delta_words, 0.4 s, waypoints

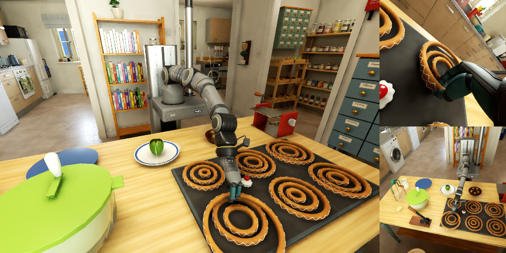R 124 398 379, 0 100 0, 5 0 -100, 10, tips 13 27 104, 18 49 105, 3 51 105. Base. Camera 433, 0 41 91, 100 1 0

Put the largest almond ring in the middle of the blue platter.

R right 1 up 8 tipnear 1 close 10t502520493i499489496m500494497 B500500500
